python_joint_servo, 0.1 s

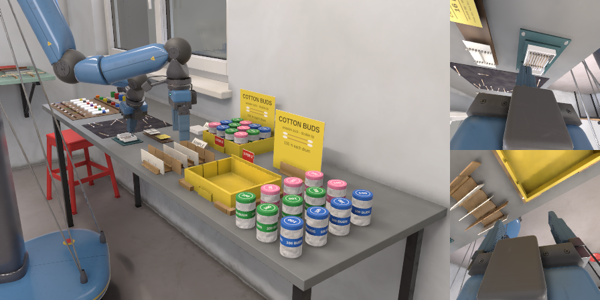R joints 26 16 89 0 -105 -26, 483 -416 162, 0 0 -100, 0 -100 0, 94. L joints -35 8 74 -15 -103 -36, 374 79 42, -14 41 -90, -94 -34 -1, 1. Torso joints 736. Base. Camera 275 -1599 511, 26 91 -32, 96 -28 -1
right.servo_j([0.461, 0.275, 1.559, -0.001, -1.834, -0.461])
right.gripper.move(0.094)
left.servo_j([-0.609, 0.137, 1.300, -0.263, -1.795, -0.627])
left.gripper.move(0.001)
torso.move(0.736)
base.move(0.000, 0.000, 0.000)

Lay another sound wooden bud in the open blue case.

left.servo_j([-0.616, 0.144, 1.287, -0.255, -1.790, -0.617])
left.gripper.move(0.000)
